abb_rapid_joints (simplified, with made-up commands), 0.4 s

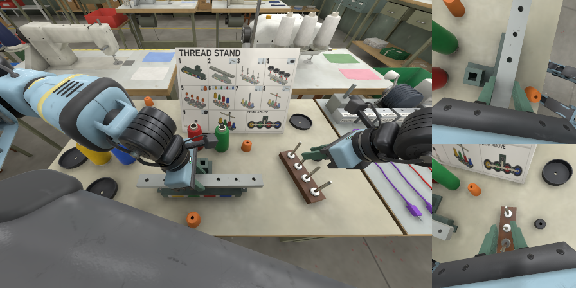R joints 130 57 -100 123 -99 56 22, 508 -175 870, 34 37 -87, 73 -68 0, 28. L joints 127 49 -101 142 -102 64 22, 354 111 832, 10 -32 -94, -95 -30 0, 36. Torso joints 325. Base. Head 17 53. Camera 211 22 1217, 57 17 -80, 29 -96 0
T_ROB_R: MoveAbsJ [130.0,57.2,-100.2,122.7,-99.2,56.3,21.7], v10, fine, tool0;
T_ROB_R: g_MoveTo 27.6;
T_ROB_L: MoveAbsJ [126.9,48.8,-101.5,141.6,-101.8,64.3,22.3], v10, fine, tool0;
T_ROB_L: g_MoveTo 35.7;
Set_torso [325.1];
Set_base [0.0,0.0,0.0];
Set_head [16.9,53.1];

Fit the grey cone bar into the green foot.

T_ROB_R: MoveAbsJ [126.8,56.9,-101.9,122.3,-103.6,53.5,22.8], v80, fine, tool0;
T_ROB_L: MoveAbsJ [124.2,48.6,-104.1,140.8,-106.6,62.2,22.2], v80, fine, tool0;
T_ROB_L: g_MoveTo 20.0;
Set_torso [327.0];
Set_base [0.0,-0.1,0.0];
